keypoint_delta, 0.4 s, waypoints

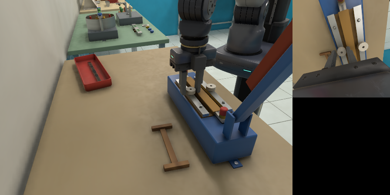R 111 299 504, 0 100 0, 97 0 24, 34. Base. Camera 399, -3 54 84, 100 5 0

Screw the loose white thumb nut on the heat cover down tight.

R500500500531500465470500538 B500500500
